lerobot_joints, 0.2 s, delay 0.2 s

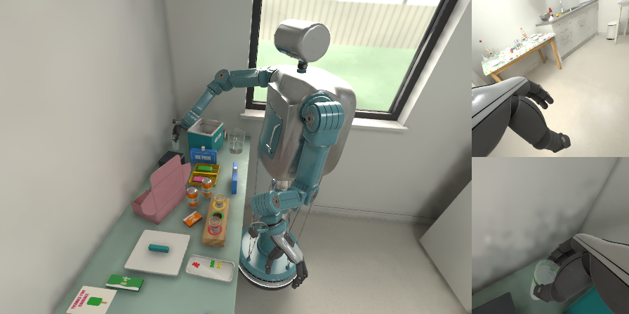R joints 81 39 -123 70 -139 56 -28, 587 -404 143, 40 9 -91, 22 -98 0, 39, tips 15 18 125, 21 72 125, 4 72 125. L joints -1 1 36 122 140 109 -80, 215 535 188, 22 28 -93, 83 -56 3, 64, tips 15 -7 124, 21 -87 125, 4 -86 125. Torso joints 456. Base. Camera 428 830 837, -15 -81 -57, -99 16 4
{"right_j1.pos": 81.1, "right_j2.pos": 38.8, "right_j3.pos": -122.9, "right_j4.pos": 70.1, "right_j5.pos": -138.9, "right_j6.pos": 56.3, "right_j7.pos": -28.0, "right_grip.pos": 41, "right_thumb_x.pos": 15.5, "right_thumb_y.pos": 17.9, "right_thumb_z.pos": 124.7, "right_index_x.pos": 20.7, "right_index_y.pos": 72.2, "right_index_z.pos": 125.0, "right_middle_x.pos": 4.0, "right_middle_y.pos": 72.5, "right_middle_z.pos": 125.1, "left_j1.pos": -0.7, "left_j2.pos": 0.6, "left_j3.pos": 36.4, "left_j4.pos": 121.7, "left_j5.pos": 139.6, "left_j6.pos": 108.9, "left_j7.pos": -80.4, "left_grip.pos": 67, "left_thumb_x.pos": 14.8, "left_thumb_y.pos": -7.0, "left_thumb_z.pos": 124.4, "left_index_x.pos": 21.1, "left_index_y.pos": -86.5, "left_index_z.pos": 125.4, "left_middle_x.pos": 3.7, "left_middle_y.pos": -86.4, "left_middle_z.pos": 125.3, "t1.pos": 455.9, "forward.pos": 0.0, "left.pos": 0.0, "turn_left.pos": 0.0}

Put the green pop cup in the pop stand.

{"right_j1.pos": 93.0, "right_j2.pos": 48.8, "right_j3.pos": -126.0, "right_j4.pos": 99.6, "right_j5.pos": -144.2, "right_j6.pos": 66.7, "right_j7.pos": -26.7, "right_grip.pos": 26, "right_thumb_x.pos": 16.2, "right_thumb_y.pos": 29.4, "right_thumb_z.pos": 122.5, "right_index_x.pos": 20.3, "right_index_y.pos": 65.2, "right_index_z.pos": 123.5, "right_middle_x.pos": 4.2, "right_middle_y.pos": 69.5, "right_middle_z.pos": 125.0, "left_j1.pos": -0.7, "left_j2.pos": 0.6, "left_j3.pos": 36.4, "left_j4.pos": 121.8, "left_j5.pos": 139.6, "left_j6.pos": 108.9, "left_j7.pos": -80.4, "left_grip.pos": 68, "left_thumb_x.pos": 15.0, "left_thumb_y.pos": -6.6, "left_thumb_z.pos": 124.4, "left_index_x.pos": 21.0, "left_index_y.pos": -86.7, "left_index_z.pos": 125.4, "left_middle_x.pos": 3.7, "left_middle_y.pos": -86.6, "left_middle_z.pos": 125.3, "t1.pos": 455.7, "forward.pos": -0.1, "left.pos": -0.1, "turn_left.pos": 0.0}
